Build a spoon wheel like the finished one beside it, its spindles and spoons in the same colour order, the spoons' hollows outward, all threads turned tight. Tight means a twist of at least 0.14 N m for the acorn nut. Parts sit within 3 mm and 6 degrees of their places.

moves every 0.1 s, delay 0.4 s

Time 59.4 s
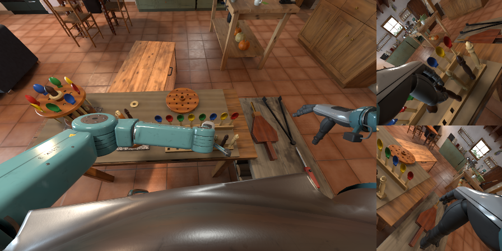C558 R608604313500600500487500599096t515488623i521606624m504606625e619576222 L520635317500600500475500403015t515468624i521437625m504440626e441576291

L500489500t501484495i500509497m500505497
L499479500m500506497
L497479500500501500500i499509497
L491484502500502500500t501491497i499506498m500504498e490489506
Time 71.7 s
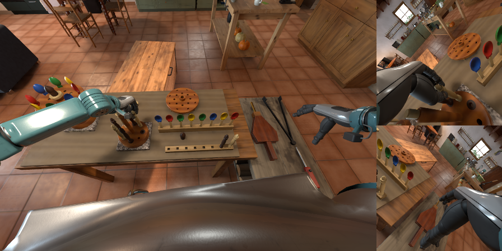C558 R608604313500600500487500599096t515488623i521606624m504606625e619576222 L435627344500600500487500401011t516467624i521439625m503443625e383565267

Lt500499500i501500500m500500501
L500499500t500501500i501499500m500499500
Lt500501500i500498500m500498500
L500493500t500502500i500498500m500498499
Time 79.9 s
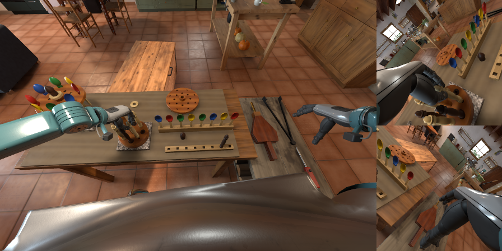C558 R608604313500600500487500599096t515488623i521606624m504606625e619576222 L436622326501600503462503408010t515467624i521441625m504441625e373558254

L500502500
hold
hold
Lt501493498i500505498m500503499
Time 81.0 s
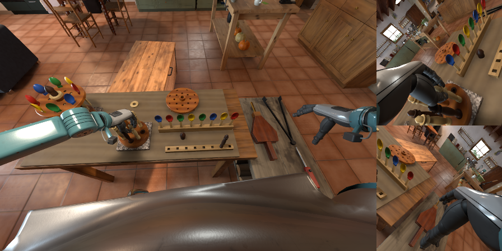C558 R608604313500600500487500599096t515488623i521606624m504606625e619576222 L436627326501600503462503408014t515469624i521440626m504440625e374561254

L518488497500503500500
L532489495500505500500
L543490494500507500500
L550491493499508500500
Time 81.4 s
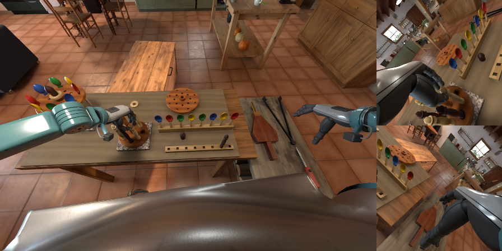C558 R608604313500600500487500599096t515488623i521606624m504606625e619576222 L437620325501600503462503408023t515473624i521435625m504434625e373558254

L553494493499508500500
L553496494500508500500e529512533
L553499495500508500500e532511533
L553500496499508500500
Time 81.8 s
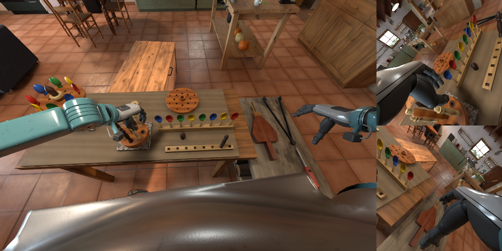C558 R608604313500600500487500599096t515488623i521606624m504606625e619576222 L451615323501600503454503411027t515474624i521432625m504432625e376559260

L554502496499509500500
L554502496500509500500
L554502496500509500500
L554502497500509500500e544504522
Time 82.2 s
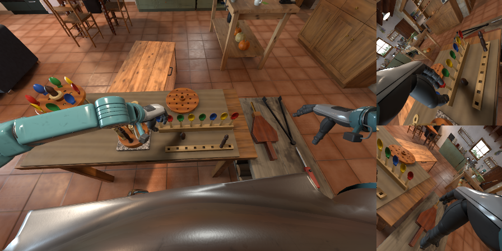C558 R608604313500600500487500599096t515488623i521606624m504606625e619576222 L474614321501600502444502417027t515474624i521432625m504432625e388564274

L553503498500509500500
L553503499500510500500
L553506498499510500500
L553508498500510500500
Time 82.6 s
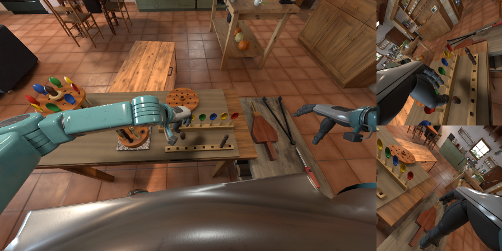C558 R608604313500600500487500599096t515488623i521606624m504606625e619576222 L497615319501600501434501425027t515474624i521432625m504432625e406569286

L552513498500509500500
L549516498500508499500e545502502
L543519498500508499500
L535520499500508500500
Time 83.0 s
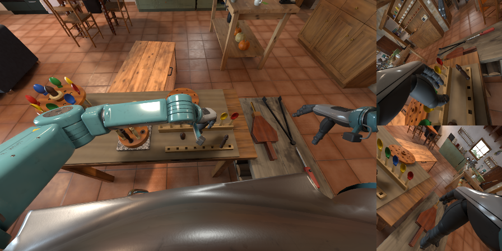C558 R608604313500600500487500599096t515488623i521606624m504606625e619576222 L519617319500600500424500435027t515474624i521432625m504432625e425570293

L522521499500506500500
L510520500500504499500
L502520500
L500519500
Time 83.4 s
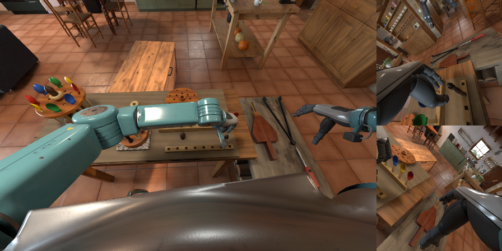C558 R608604313500600500487500599096t515488623i521606624m504606625e619576222 L539624318500600500416500445027t515474624i521432625m504432625e445571294

L500513500
hold
hold
hold
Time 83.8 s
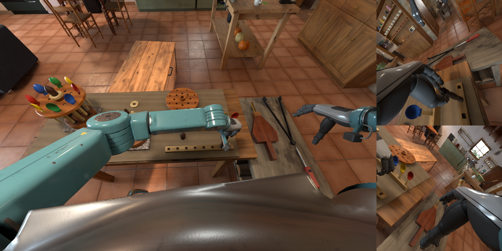C558 R608604313500600500487500599096t515488623i521606624m504606625e619576222 L543632318500600500414500450027t515474624i521432625m504432625e452574291

Lt500496500i500505500m500505500
L500501500
L499502500t500496500i500506500m500505500
L499502500t500497501i500506500m500506500
Lt500497501i500506500m500506500
Lt500496500i500506500m500506500
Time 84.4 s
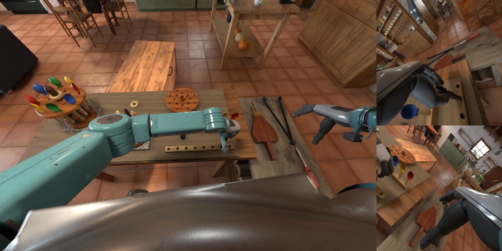C558 R608604313500600500487500599096t515488623i521606624m504606625e619576222 L543635318500600500414500450026t515474624i521433626m504433625e452576290

Lt500500499i500501500m500506500
L500499500t500495499i500503499m500501499
L500490500t501488497i499507497m501502498
L500480500t501484496i499508497m501502498
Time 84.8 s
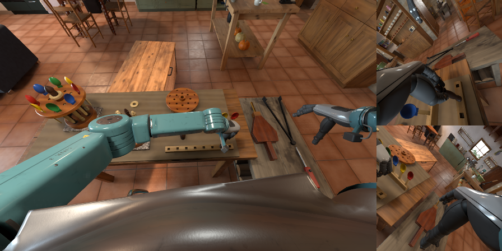C558 R608604313500600500487500599096t515488623i521606624m504606625e619576222 L543635318500600500414500450014t515470625i521440626m504440626e452576290

L497480501t501486496m501504498
L492485502
L479489504i500509497e479493506
L466490507m500505498e466492507
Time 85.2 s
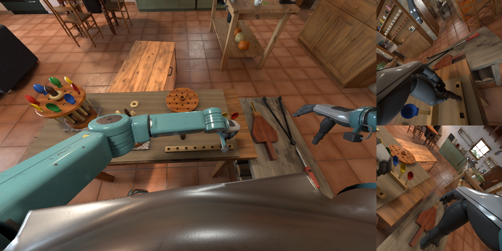C558 R608604313500600500487500599096t515488623i521606624m504606625e619576222 L543634318500600500414500450012t515469625i521442626m504442626e451575291

L455490509i499509497
L449490509t502486496
L447490509t502484495i499510496m500506497
L447491509500500499500t502483495i499511496
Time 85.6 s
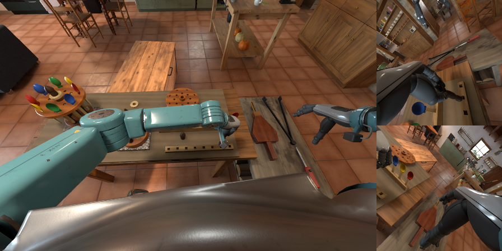C558 R608604313500600500487500599096t515488623i521606624m504606625e619576222 L539627319500600500414500450011t515468625i521442626m504442625e446572293

L447492510
L446494509e454486489
L446496509
L446497509
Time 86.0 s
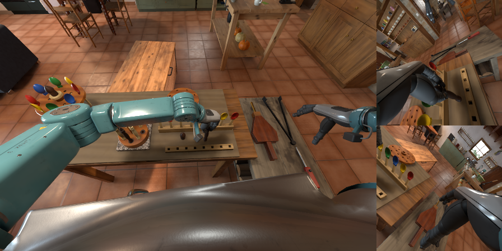C558 R608604313500600500487500599096t515488623i521606624m504606625e619576221 L518623322501600500414501450010t515468625i521442626m504442625e426570293

L447498508500500499500
L447499508
L446499509
L446499509
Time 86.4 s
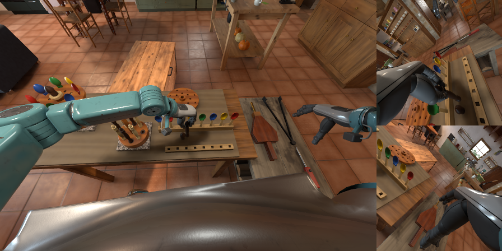C558 R608604313500600500487500599096t515488623i521606624m504606625e619576221 L496620326502600501414502450010t515468625i521442626m504442625e406565288

L446499509
L446500509e478488480
L448500509
L452500508
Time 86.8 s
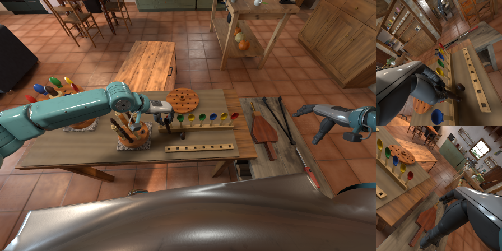C558 R608604313500600500487500599096t515488623i521606624m504606625e619576222 L473619330503600501414503450010t515468625i521442626m504442625e391560279

L464502506
L477503504
L489502502
hold
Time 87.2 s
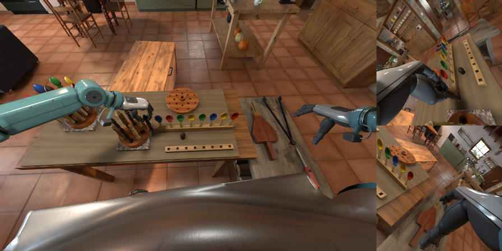C558 R608604313500600500487500599096t515488623i521606624m504606625e619576222 L450619333503600501414503449010t515468625i521442626m504442625e381556270

hold
hold
L501505499498500501500
L501510499497500502500
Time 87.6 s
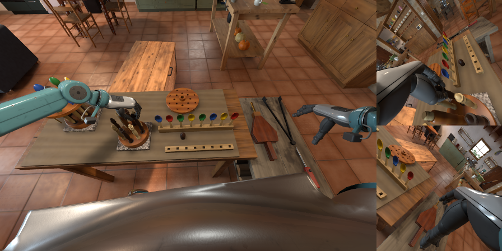C558 R608604313500600500487500599096t515488623i521606624m504606625e619576221 L439620335503600501414503449010t515468625i521442626m504442625e378556266

L501513500498500502500
L501513501
L500512500
L500510500
L500506500
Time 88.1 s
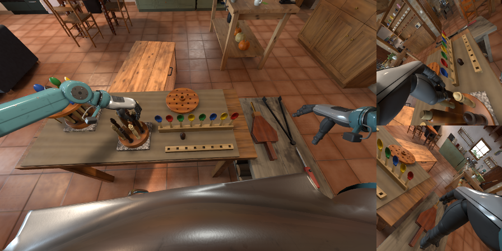C558 R608604313500600500487500599096t515488623i521606624m504606625e619576222 L439622335501600498414500449010t515468625i521442626m504442625e379556267

hold
hold
R491499508t500502501i500498501m500497500 Lt501488496i499508497m501504498
R482497518t500508501i500492501m500492500 Lt500496499i500503499m500501499
